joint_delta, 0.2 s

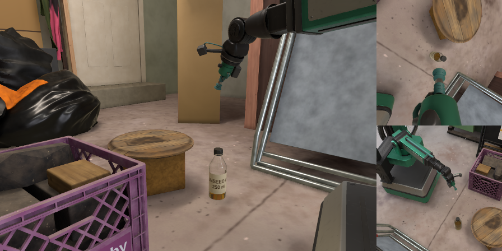R joints 22 82 5 37 0 -52 112, 620 -231 468, 46 -19 -86, 61 -64 47, 40. Torso joints 207. Camera 267 567 561, 49 -84 -24, -87 -50 0

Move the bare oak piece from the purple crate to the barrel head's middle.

R448499504504501503548500
